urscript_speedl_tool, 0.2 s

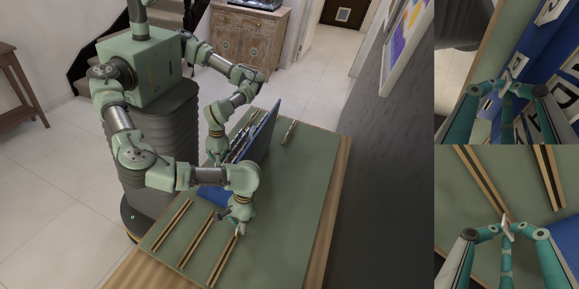R 110 738 427, 5 100 -2, -3 2 100, 16, tips 0 -16 146, 14 8 147, -14 8 146. L 36 725 700, 7 100 1, 85 -7 52, 3, tips 0 9 145, 12 -6 146, -6 -1 146. Base. Camera 804, 3 67 74, 100 -4 0

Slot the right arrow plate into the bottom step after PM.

speedl(in_tool([0.000, 0.000, 0.000, 0.00, 0.00, 0.00]), a=5) # right
rq_move(241) # right
set_thumb([0.000, 0.009, 0.000]) # right
set_index([-0.007, -0.003, 0.003]) # right
set_middle([0.005, -0.003, 0.001]) # right
speedl(in_tool([0.000, 0.000, 0.000, 0.00, 0.00, 0.00]), a=5) # left
rq_move(248) # left
set_thumb([0.000, 0.029, 0.011]) # left
set_index([0.049, -0.026, 0.021]) # left
set_middle([-0.041, -0.015, 0.019]) # left
set_base([0.000, 0.000, 0.00])
